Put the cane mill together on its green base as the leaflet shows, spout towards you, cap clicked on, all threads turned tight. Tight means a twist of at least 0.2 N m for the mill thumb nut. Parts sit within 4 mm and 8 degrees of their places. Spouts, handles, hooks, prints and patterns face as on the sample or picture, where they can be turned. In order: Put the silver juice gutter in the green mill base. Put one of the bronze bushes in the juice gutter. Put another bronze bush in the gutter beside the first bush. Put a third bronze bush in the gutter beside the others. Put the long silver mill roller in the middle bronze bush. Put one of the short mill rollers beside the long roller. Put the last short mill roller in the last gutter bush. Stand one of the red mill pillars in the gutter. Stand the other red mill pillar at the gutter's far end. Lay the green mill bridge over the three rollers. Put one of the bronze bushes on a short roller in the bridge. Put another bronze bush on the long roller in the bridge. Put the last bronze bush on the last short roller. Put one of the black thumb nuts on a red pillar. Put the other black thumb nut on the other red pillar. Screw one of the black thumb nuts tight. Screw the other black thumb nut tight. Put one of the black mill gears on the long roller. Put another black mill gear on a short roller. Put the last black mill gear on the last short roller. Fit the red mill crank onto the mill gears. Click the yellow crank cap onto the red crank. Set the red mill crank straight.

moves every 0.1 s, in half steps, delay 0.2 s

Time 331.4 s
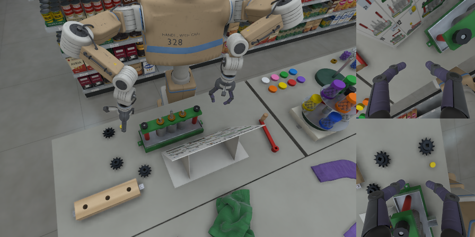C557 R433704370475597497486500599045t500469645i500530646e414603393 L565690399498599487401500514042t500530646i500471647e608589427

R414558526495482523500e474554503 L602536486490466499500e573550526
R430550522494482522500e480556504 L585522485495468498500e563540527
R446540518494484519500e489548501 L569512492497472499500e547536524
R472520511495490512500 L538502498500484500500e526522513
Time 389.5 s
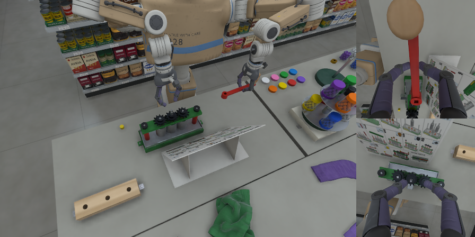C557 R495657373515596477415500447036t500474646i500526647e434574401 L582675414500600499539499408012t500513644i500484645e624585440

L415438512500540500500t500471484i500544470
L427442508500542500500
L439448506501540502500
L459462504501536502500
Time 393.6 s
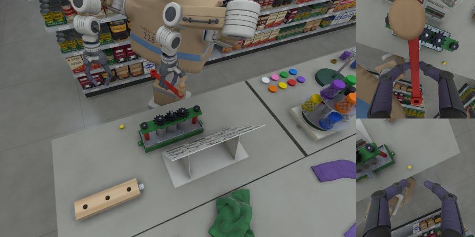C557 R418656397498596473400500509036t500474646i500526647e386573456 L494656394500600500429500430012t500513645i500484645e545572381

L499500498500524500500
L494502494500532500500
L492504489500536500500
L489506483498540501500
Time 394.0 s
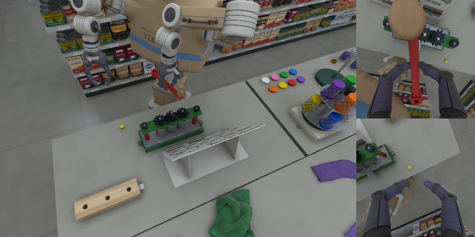C557 R418656397498596473400500509036t500474646i500526647e386573456 L493657393500600500420500440012t500513645i500484645e545572381

L486506483498540501500
L485508481500540500500
L485508481500540500500
L485508481500542500500
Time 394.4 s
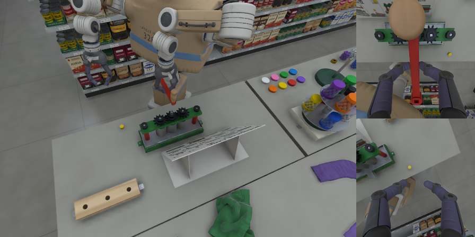C557 R418656397498596473400500509036t500474646i500526647e386573456 L490659389500600500407500464012t500513645i500484645e542574381

L487508480498540501500
L486510478498540501500
L484510479498540501500
L484508479501540502500
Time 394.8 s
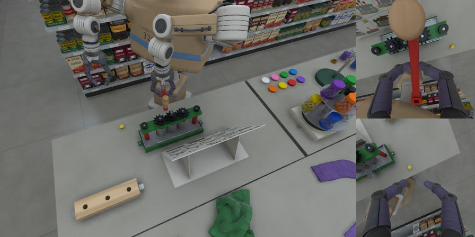C557 R418656397498596473400500509036t500474646i500526647e386573456 L486662384500600500400500496012t500513645i500484645e539575380

L483508477501540502500e481502503
L483510477498540501500
L484508479498540501500
L484510479500542500500
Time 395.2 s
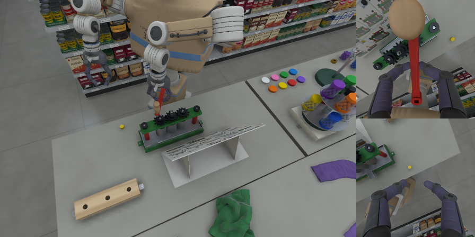C557 R418656397498596473400500509036t500474646i500526647e386573456 L483664379500600501402500521012t500513645i500484645e536575381

L486508478500542500500
L487508480498540501500
L485508481499540503500
L484510479498540501500
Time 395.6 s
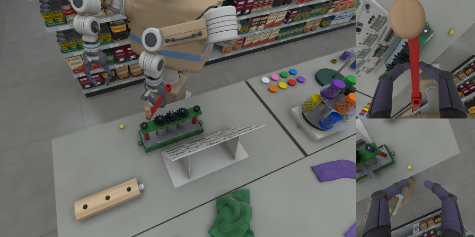C557 R418656397498596473400500509036t500474646i500526647e386573456 L480667375500600501412500548012t500513645i500484645e532577381

L484508479498540501500
L487508480500542500500
L488508482500540500500
L489506483500540500500
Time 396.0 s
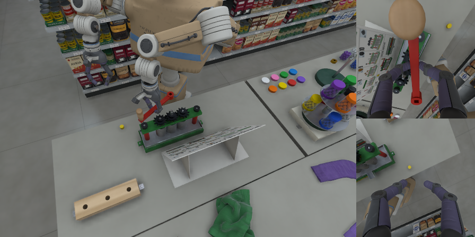C557 R418656397498596473400500509036t500474646i500526647e386573456 L476669370500600501432500574012t500513645i500484645e528578382

L490504485498540501500
L492502490499536503500
L497500495498530501500
L500498500500518500500
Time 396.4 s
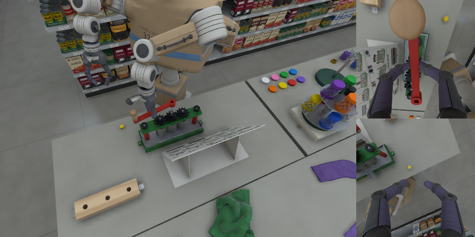C557 R418656397498596473400500509036t500474646i500526647e386573456 L474671367500600501452500588012t500513645i500484645e524579383

hold
hold
hold
hold
hold
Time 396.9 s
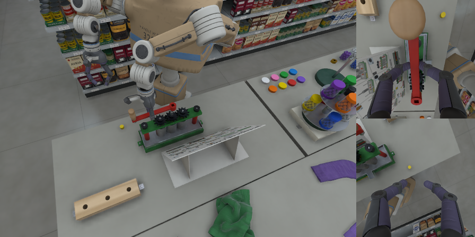C557 R418656397498596473400500509036t500474646i500526647e386573456 L473671366500600501459500591012t500513645i500484645e524579384

hold
L498498505496502502500
L495502507495502503500
L495508507495502503500
L498514505
L501510502
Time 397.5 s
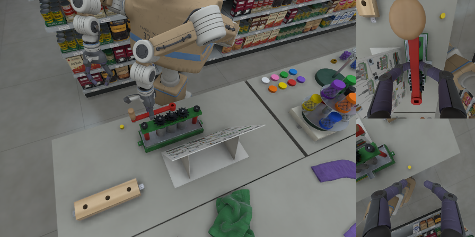C557 R418656397498596473400500509036t500474646i500526647e386573456 L472672367499600498460501592012t500513645i500484645e524579384

hold
hold
hold
hold
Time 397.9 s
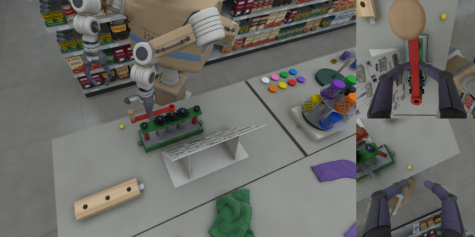C557 R418656397498596473400500509036t500474646i500526647e386573456 L472674367499600498460502592012t500513645i500484645e523580383

L504500503
L504504503
L503508501
L503508501
L504510503
L505508504
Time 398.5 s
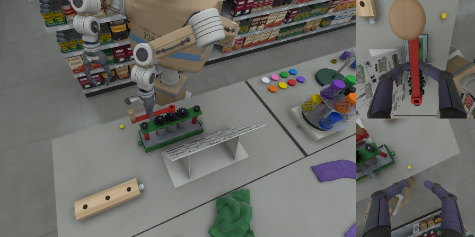C557 R418656397498596473400500509036t500474646i500526647e386573456 L472676367499600498460502592012t500513645i500484645e523581383

L503504505
L500500504
L498500501
L499500498
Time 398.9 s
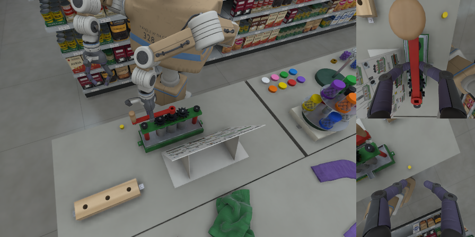C557 R418656397498596473400500509036t500474646i500526647e386573456 L472678367499600498460502592012t500513645i500484645e523582382

L502502499t500472484i500544469
L504502500
L506502503
L506504506
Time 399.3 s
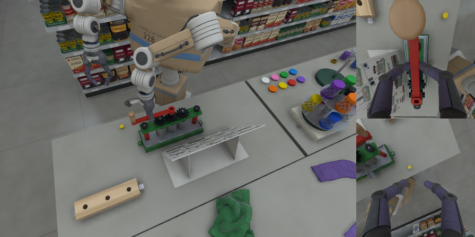C557 R418656397498596473400500509036t500474646i500526647e386573456 L472678367499600498460502592012t500513645i500484645e522582382

L504506507
L500506504
L499506503
L499506498
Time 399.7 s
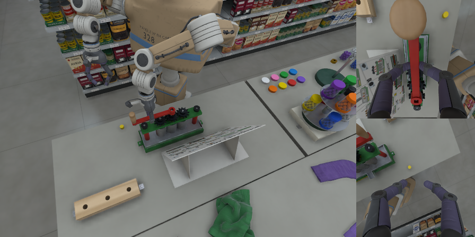C557 R418656397498596473400500509036t500474646i500526647e386573456 L472680367499600498460502592012t500513645i500484645e522583381

L504506498
L506506499
L505506502
L502504504
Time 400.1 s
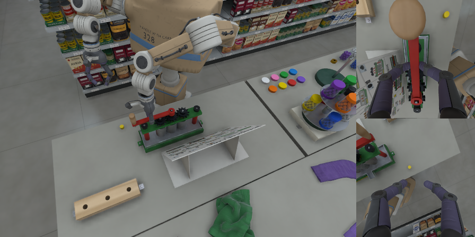C557 R418656397498596473400500509036t500474646i500526647e386573456 L472682367499600498460502592012t500513645i500484645e522585381

hold
L502500504
hold
hold
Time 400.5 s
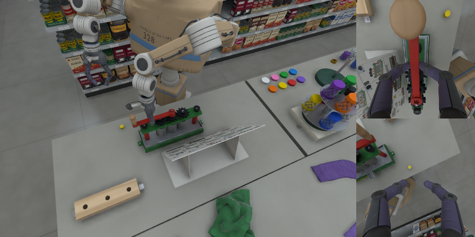C557 R418656397498596473400500509036t500474646i500526647e386573456 L472683367499600498460502592012t500513645i500484645e521585381

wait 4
Lt500485493i500525488
Lt500501500i500501500
Lt500502500i500498500
Lt500503500i500496500
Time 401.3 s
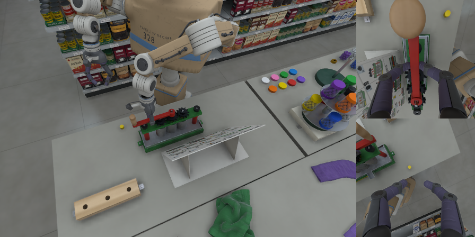C557 R418656397498596473400500509036t500474646i500526647e386573456 L472684367499600498460502592014t500514645i500484646e521585381

Lt500507500i500494500
Lt500509500i500494500
Lt500506500i500497500
hold
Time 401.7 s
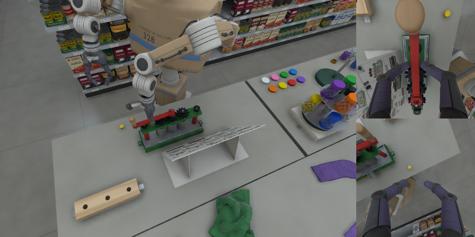C557 R418656397498596473400500509036t500474646i500526647e386573456 L472683367499600498460502592027t500522646i500478646e521585381

hold
Li500500501
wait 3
L504468503t500507501i500493500
L507440501500498500500
L526434497498486505500
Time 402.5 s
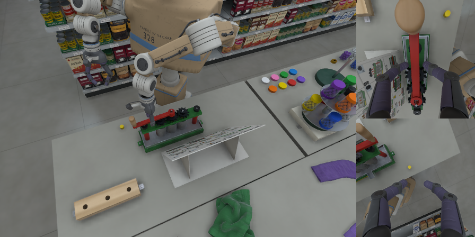C557 R418657397498596473400500509036t500474646i500526647e386573456 L472682367499600498460502592033t500526646i500475647e522584381

L551450493498474508500t500502500
L578474485496468509500
L593496479494464510500e595490478
L598510476494464510500e600506475
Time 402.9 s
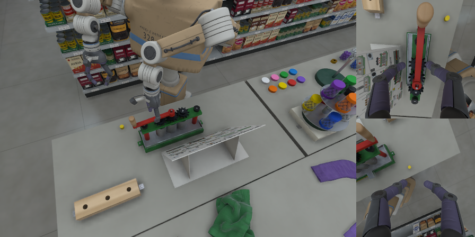C557 R418656397498596473400500509036t500474646i500526647e386573456 L484672364494600494444501583045t500531646i500470647e535577380

L600514475493464508500e604522473
L598514474493464508500e605534475
L598514471491464509500e604540482
L593514474490464508500e594536492
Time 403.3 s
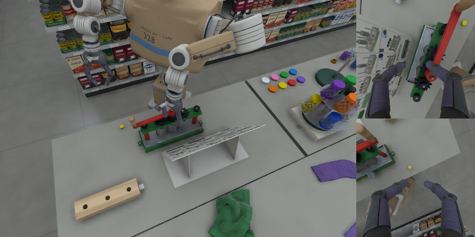C557 R418656397498596473400500509036t500474646i500526647e386573457 L501674359489599488427500568045t500531646i500470647e557580375

L585514476491466505500e580540497
L566514482491468505500e561536499
L543512490493474504500
L521506497496484500500
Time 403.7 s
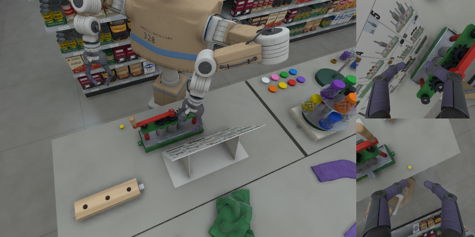C557 R418656397498596473400500509036t500474646i500526647e386573457 L518678354488597479413499548045t500531646i500470647e576588374

L505502502497494499500
hold
hold
L499496503
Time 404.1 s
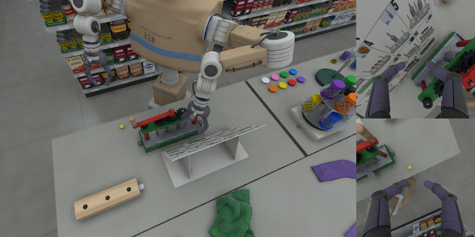C557 R418656397498596473400500509036t500474646i500526647e386573456 L521679353489597476409500542045t500531646i500470647e577590374

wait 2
L496494502
hold
L499496503
hold
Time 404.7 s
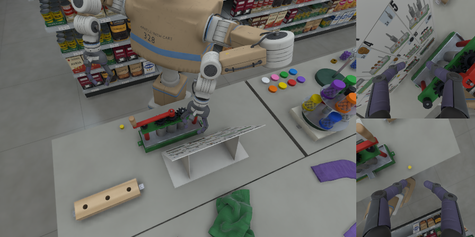C557 R418656397498596473400500509036t500474646i500526647e386573456 L521679353489597476409500542045t500531646i500470647e577589374

hold
B500500505
B500500519
B499499537
B498498552
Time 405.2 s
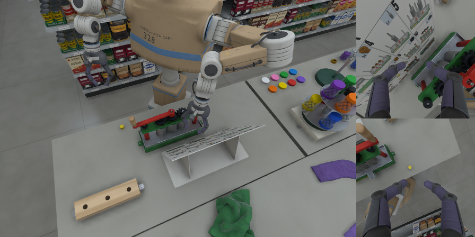C557 R419656395498596473400500507036t500474646i500526647e386573454 L523679353490597476408500540045t500531646i500470647e579589376

B498498560
B499499558
B499499548
B499500530
